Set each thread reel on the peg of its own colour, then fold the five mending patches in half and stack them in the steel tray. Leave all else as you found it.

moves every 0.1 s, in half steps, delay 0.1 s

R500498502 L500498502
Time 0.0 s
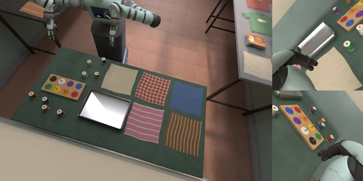C565 R362692451500600500488500401081t513490603i518589604m503590605e312665525 L472684438500600500512500599081t513510603i518411604m503411605e547659469

B504503498
B513510492
B524518484
B535526477
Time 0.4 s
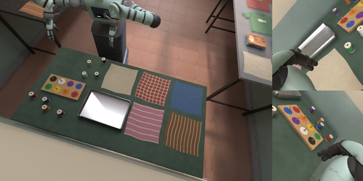C565 R362692450500600500486500401081t513490603i518589604m503590605e313665523 L471683434500600500514500599081t513510603i518411604m503411605e547660465

R507498493 L507502493 B542531473
B545532472
B543531473
B537527476
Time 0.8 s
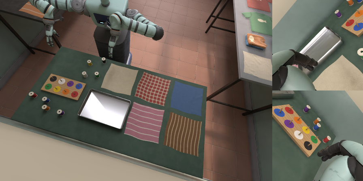C565 R365692435500600501478501402081t513490603i518589604m503590605e321666515 L473684410500600501522499598081t513510603i518411604m503411605e549660438

B527521482
B516512490
hold
hold
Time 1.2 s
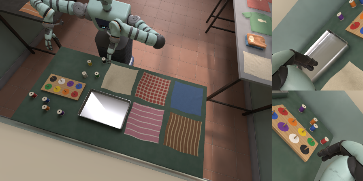C565 R366692428500600501474501403081t513490603i518589604m503590605e326665509 L472684398500600500526500597081t513510603i518411604m503411605e550659419

hold
hold
hold
hold
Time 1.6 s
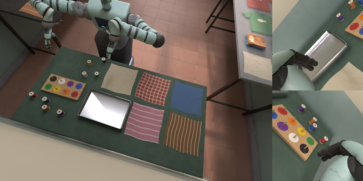C565 R365692429500600500474500403081t513490603i518589604m503590605e326665509 L471684400500600500526500597081t513510603i518411604m503411605e550659419

hold
hold
hold
hold
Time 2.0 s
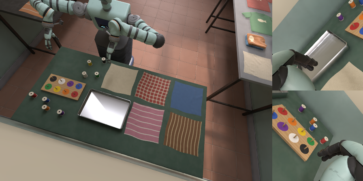C565 R365692429500600500474500403081t513490603i518589604m503590605e326665509 L471684400500600500526500597081t513510603i518411604m503411605e550659419

R511504494t500501500i500499500m500499500
R524508486500498500500t500502501i500498501m500498500
R531512481500496500500t500509502i500494502m500495500
R537516476500496500500t500503501i500497501m500498500
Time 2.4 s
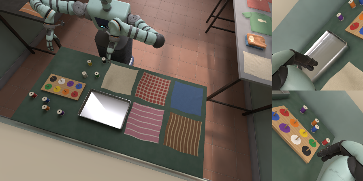C565 R368694426500600501475501403081t513491604i518587605m503588605e326667505 L471684399500600500526500597081t513510603i518411604m503411605e550659419

R544520471500494500500m500498500
R551524466498494500500t500501500m500497500
R560528458498494500500i500499499m500496500
R570532453500492500500t500504500i500500499m500495500e526522419
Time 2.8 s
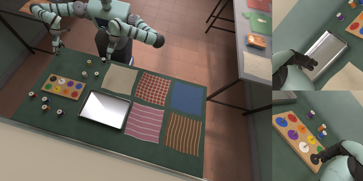C565 R378700419500600500479500402076t513495605i518583606m503584605e327673491 L471684399500600500526500597081t513510603i518411604m503411605e550659419

R573534450500490500500t500504500i500500499m500496500e536508420
R575536450498490500500i500499499m500495500e539504425
R575534450498492498500t500503499i500497498m500496500e544502429
R570534453498492498500t500503499i500507498m500495500e545510435
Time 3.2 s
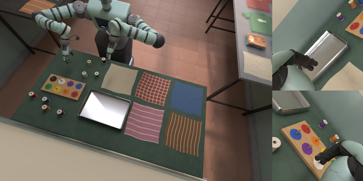C565 R394708407499600501486501401066t513500605i517578607m504579605e335675474 L471684399500600500526500597081t513510603i518411604m503411605e550659419

R562530458498492498500t500504500i500510498e544512443
R555526461498494498500t500506501i500502500m500497500e541506451
R546522469498496498500t501519499i500486501m500493499e537506462
R539516476498496498500t500503500i500496500m500497500
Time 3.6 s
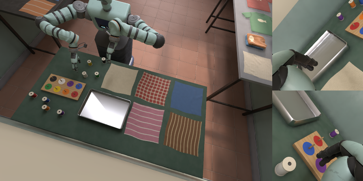C565 R408715397500600501491501400060t513506605i517582607m504574605e345675461 L472684399500600500526500597081t513510603i518411604m503411605e550659419

R531512481498496500500i500497498
R524510484498496500500i500497498
R513504490e511502490
R502500500500500498500
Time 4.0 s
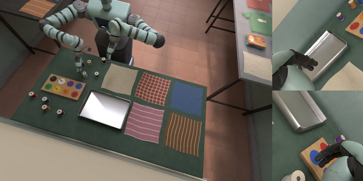C565 R414718393499600500494500400052t513508605i517573605m504571605e351677455 L472684399500600500526500597081t513510603i518411604m503411605e550659419

hold
hold
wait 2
R500496502
R500494502
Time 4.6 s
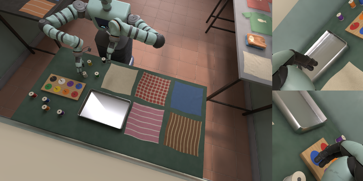C565 R414719393500600500493500400052t513507605i517572605m504571605e351677455 L472684399500600500526500597081t513510603i518411604m503411605e550659419

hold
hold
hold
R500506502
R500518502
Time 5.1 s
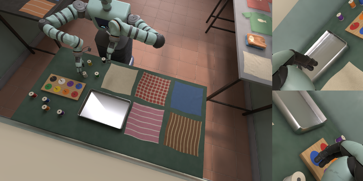C565 R414718393500600500493500400052t513507605i517572605m504571605e351676455 L472684399500600500526500597081t513510603i518411604m503411605e550659419

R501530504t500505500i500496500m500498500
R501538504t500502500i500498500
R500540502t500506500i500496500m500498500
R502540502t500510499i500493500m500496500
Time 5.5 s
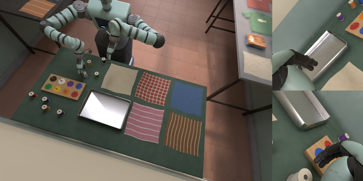C565 R414725393500600500493500400047t513510605i517569605m504570605e351680455 L472684399500600500526500597081t513510603i518411604m503411605e550659419

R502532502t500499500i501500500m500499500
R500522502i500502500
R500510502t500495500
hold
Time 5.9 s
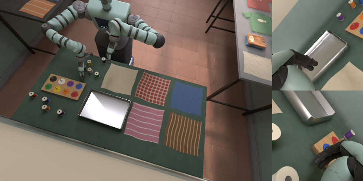C565 R414733393500600500493500400043t513512605i518567605m504568605e351684455 L472684399500600500526500597081t513510603i518411604m503411605e550659419

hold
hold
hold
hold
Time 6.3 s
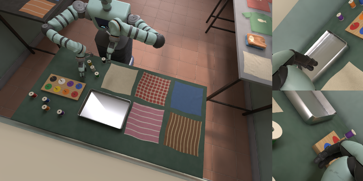C565 R415733393500600500493500400046t513510604i517568605m504569605e351685454 L472684399500600500526500597081t513510603i518411604m503411605e550659419

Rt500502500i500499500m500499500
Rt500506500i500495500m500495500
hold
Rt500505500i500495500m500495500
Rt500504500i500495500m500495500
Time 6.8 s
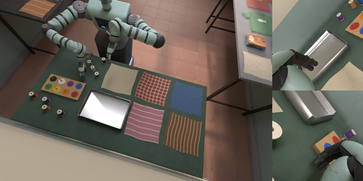C565 R415733393500600500493500400037t513515604i517564605m504564605e351685455 L472684399500600500526500597081t513510603i518411604m503411605e550659419

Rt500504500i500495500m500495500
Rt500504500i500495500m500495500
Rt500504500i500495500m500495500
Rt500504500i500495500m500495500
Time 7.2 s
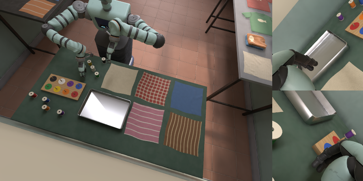C565 R415733393500600500493500400026t513519604i517558605m504558605e351685455 L472684399500600500526500597081t513510603i518411604m503411605e550659419

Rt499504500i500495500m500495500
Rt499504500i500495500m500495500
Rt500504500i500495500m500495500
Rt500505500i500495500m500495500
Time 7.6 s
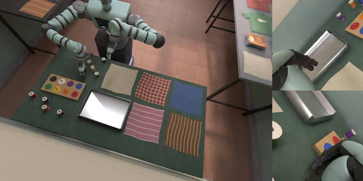C565 R415733393500600500493500400015t513524605i517552605m504552605e351685455 L472684399500600500526500597081t513510603i518411604m503411605e550659419

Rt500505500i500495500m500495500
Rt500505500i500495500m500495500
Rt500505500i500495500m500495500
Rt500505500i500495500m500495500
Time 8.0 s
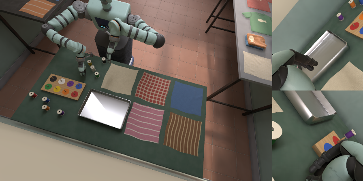C565 R415733393500600500493500400004t513530605i517546606m504546606e351685454 L472684399500600500526500597081t513510603i518411604m503411605e550659419

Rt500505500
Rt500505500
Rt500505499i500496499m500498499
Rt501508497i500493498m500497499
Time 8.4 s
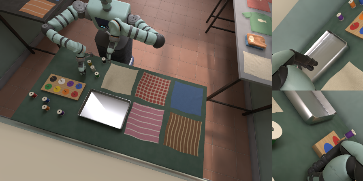C565 R415733393500600500493500400000t513534605i517543606m504542606e351685454 L472684399500600500526500597081t513510603i518411604m503411605e550659419

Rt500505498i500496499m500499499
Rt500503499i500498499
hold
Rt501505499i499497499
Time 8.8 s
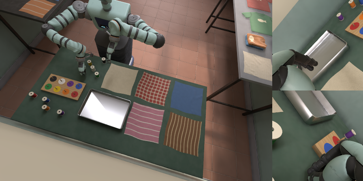C565 R415733393500600500493500400000t512535605i518542605m504541605e351685454 L472684399500600500526500597081t513510603i518411604m503411605e550659419

Rm500499500
R498492502t501503499i499497499m500500499
R501486504t500502499i500498499m500501500
R501482504t500496500i500507501m500506500
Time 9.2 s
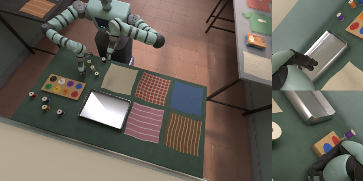C565 R414732393500600500493500400000t512535605i517542605m504542605e351684455 L472684399500600500526500597081t513510603i518411604m503411605e550659419

R501480504i500506501m500504501
R503476504t501496500i500509501m500506501
R503474506t501497500i501507500
R505474509t500497500m500504500
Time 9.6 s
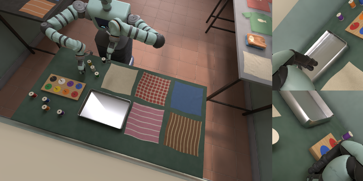C565 R415728393500600500493500400004t512531605i517546606m504548606e351682454 L472684399500600500526500597081t513510603i518411604m503411605e550659419

R508474511t500497500i500504499
R513474516500504502500t500497500i500504499m500503500
R520476525500510502500e516468487
R527480528500512500500t500496500i500504500m500504500e520460487
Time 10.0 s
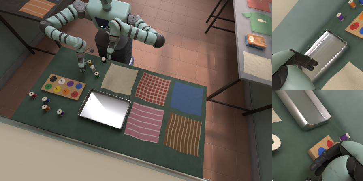C565 R417723396499600500491500400012t513527605i518551605m504551606e352678454 L471684399500600500526500597081t513510603i518411604m503411605e550659419

R527486530500512500500e524464486
R527492530500512500500t500495500i500505500m500505500e524474486
R522496527500510500500t500497500i500503500m500503500e524482486
R520500523500508500500t500496500i500504500m500504500e521482489
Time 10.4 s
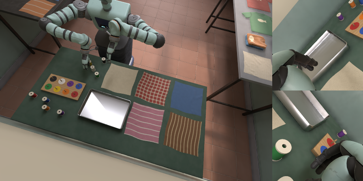C565 R423721402499600500482499402021t512523605i518556605m504556606e357670451 L472684399500600500526500597081t513510603i518411604m503411605e550659419

R517502522500508500500t500498500i500502500e523486488
R515500520500506500500t500495500i500504500m500505500e519488491
R513502516502504500500t500498500i500502500m500503500e515488494
R510502515502504500500t500495500i500504500m500504500e515488494
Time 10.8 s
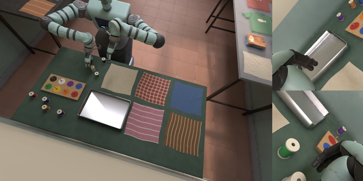C565 R427722406499600500476499403029t512519605i518560605m503561606e361666449 L472684399500600500526500597081t513510603i518411604m503411605e550659419

R508502513500504500500t500491500i500509500m500508500e513492494
R505502507t501490500i500510500m500509500e508496497
Ri500507500
hold
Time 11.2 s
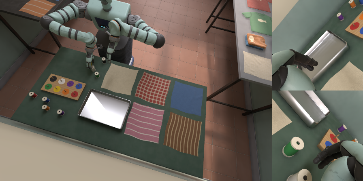C565 R429723408499600500474500403046t513510605i518569606m503569606e363663448 L472684399500600500526500597081t513510603i518411604m503411605e550659419

hold
R498502502
R500510502t500501500i500499500m500499500
R500518502500502500500e503508495
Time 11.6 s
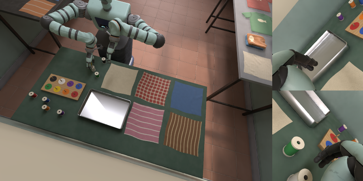C565 R429724408499600500475500403050t513508605i518571606m503571606e364663448 L472684399500600500526500597081t513510603i518411604m503411605e550659419

R498524502i500498500m500498500e507504495
R498526502500500498500i500499500e504506497
R498526502i500501500e503518495
R500520502t500501500i500499500
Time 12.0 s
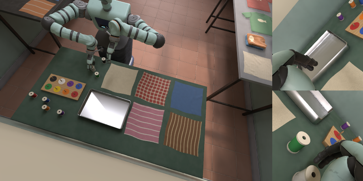C565 R429730408500600500474500403047t513509605i518569606m503569606e365664447 L472684399500600500526500597081t513510603i518411604m503411605e550659419

R500514502i500499500
R500504502
hold
hold
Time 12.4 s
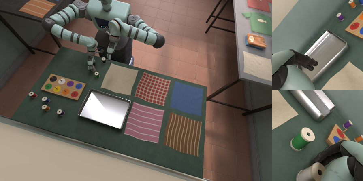C565 R429733408500600500474500403046t513510605i518569606m503569606e365667446 L472684399500600500526500597081t513510603i518411604m503411605e550659419

R498498502
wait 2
Rt500505500i500495500m500494500
hold
Ri500495500m500494500
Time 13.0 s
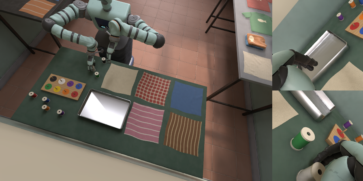C565 R429733408500600500474500403041t513512605i518566606m503566606e365667446 L472684399500600500526500597081t513510603i518411604m503411605e550659419

Rt500504500i500494500m500494500
Rt499504500i500494500m500494500
Rt499504500i500494500m500494500
Rt500505500i500494500m500494500
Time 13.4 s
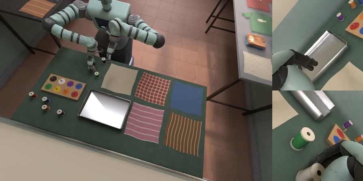C565 R429733408500600500474500403029t513517605i518559606m503558606e365667446 L472684399500600500526500597081t513510603i518411604m503411605e550659419

Rt500501500i500494500m500499500
Rt500504499i500497499m500498499
Rt501511498i500494498m500496498
Rt501514497i499493498
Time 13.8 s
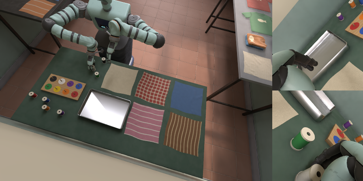C565 R429733408500600500474500403026t512517605i518556606m503556606e365667446 L472684399500600500526500597081t513510603i518411604m503411605e550659419

hold
Rt501513497i499492498m500495498
hold
hold
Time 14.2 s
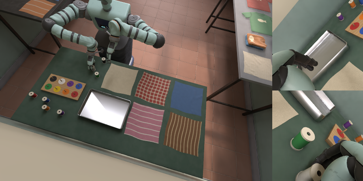C565 R429733408500600500474500403025t513519605i518556606m503556605e365667446 L472684399500600500526500597081t513510603i518411604m503411605e550659419

R498482502
R498466502
R498458502
R498456502
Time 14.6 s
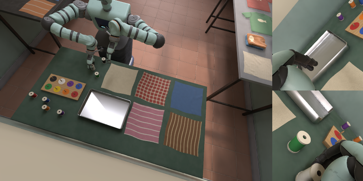C565 R429729408500600500474500403024t513519605i518556606m503556605e364664447 L472684399500600500526500597081t513510603i518411604m503411605e550659419

R496454501
R494454499
R485458492
R471462484
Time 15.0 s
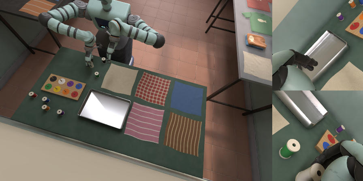C565 R427720407500600500474500403024t513519605i518556606m503556605e363659449 L472684399500600500526500597081t513510603i518411604m503411605e550659419

R447466472
R427470461t499512497
R416478454t499513497i500491497
R414486450500502500500t500515497i500490497m501494499
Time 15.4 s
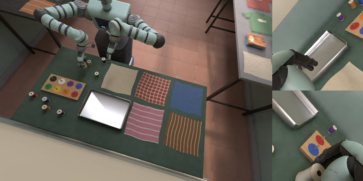C565 R415713400500600500474500403024t512519604i518556606m503556605e356656455 L472684399500600500526500597081t513510603i518411604m503411605e550659419

R416494452t501517496i500489497m501493498
R420500455
R425502457t502518495
R427504459
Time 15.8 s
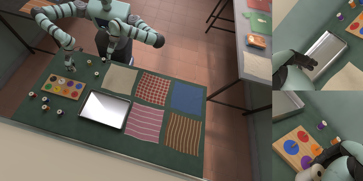C565 R396713389500600501473501404024t512519605i519555605m503556606e347659462 L472684399500600500526500597081t513510603i518411604m503411605e550659419

R432506464
R440506467
R449506471
R458506476
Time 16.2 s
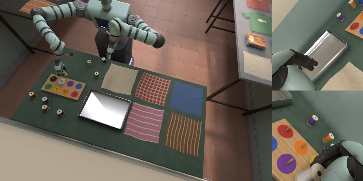C565 R382715381501600501473501404024t512519604i519555606m503556606e344662464 L471684399500600500526500597081t513510603i518411604m503411605e550659419

R465508481t502515497i498490497
R470510486t502512497i498492497m500494498
R476512488
R480512491t501513497m501495498
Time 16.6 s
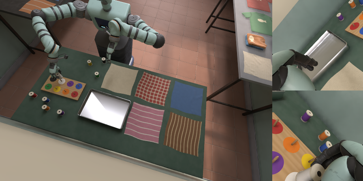C565 R374717376500600501473501404024t513519605i517555605m503556606e343665464 L471684399500600500526500597081t513510603i518411604m503411605e550659419

R489506496i500492498
hold
R500498502
hold
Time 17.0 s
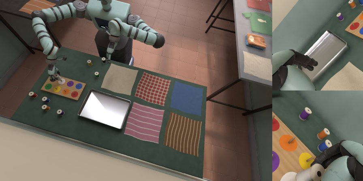C565 R372719375500600500473500404025t513518604i518555605m504556606e343666464 L471684399500600500526500597081t513510603i518411604m503411605e550659419

hold
R503502504
R503506504
R500508502
R500508502
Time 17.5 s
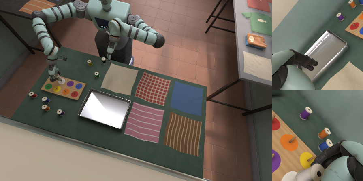C565 R372720375500600500473500404025t513518604i518555605m504556606e343667464 L471684399500600500526500597081t513510603i518411604m503411605e550659419

R500508502
R500506502
R500506502
R502508502
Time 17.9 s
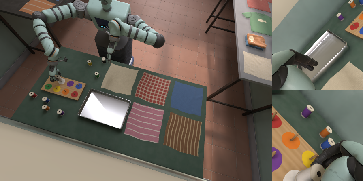C565 R372723375500600500473500404025t513518604i518555605m504556606e343668464 L471684399500600500526500597081t513510603i518411604m503411605e550659419

R502508502
R500508502
R501508504
R501508504
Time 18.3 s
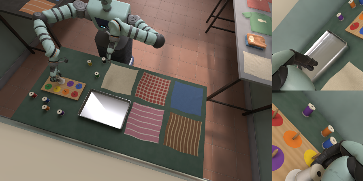C565 R372725375500600500473500404025t513518604i518555605m504556606e343669463 L471684399500600500526500597081t513510603i518411604m503411605e550659419

R500508502
R500506502
R500506502
R500508502
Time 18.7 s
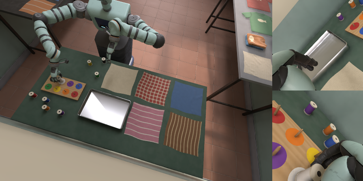C565 R372728375500600500473500404025t513518604i518555605m504556606e343670463 L471684399500600500526500597081t513510603i518411604m503411605e550659419

R500508502
R500508502
hold
R500496502t500516496i499491497m500494498
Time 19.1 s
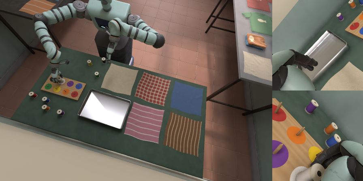C565 R372730375500600500473500404024t513518604i518555605m504556605e343672463 L472684399500600500526500597081t513510603i518411604m503411605e550659419

Ri499490497
R500498502
hold
hold
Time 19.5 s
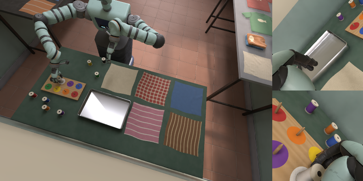C565 R372730375500600500473500404024t512519604i518555605m503556605e343671463 L471684399500600500526500597081t513510603i518411604m503411605e550659419

hold
Rt501514497i499492498m500495498
Rt501506499i500497499m500498499
Rt500499500i500501500m500501500
Rt500499500i500501500
Rt500498500i500501500m500502500
Rt500498500i500502500m500502500
Rt500496500i500505500m500505500
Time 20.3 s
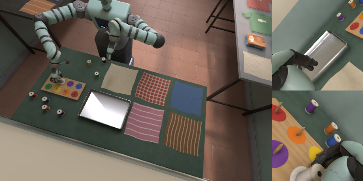C565 R372730375500600500473500404028t512517605i518557605m503557605e343672463 L472684399500600500526500597081t513510603i518411604m503411605e550659419

Rt500493500i500510500m500510500
Rt501495500
Rt501498500
hold
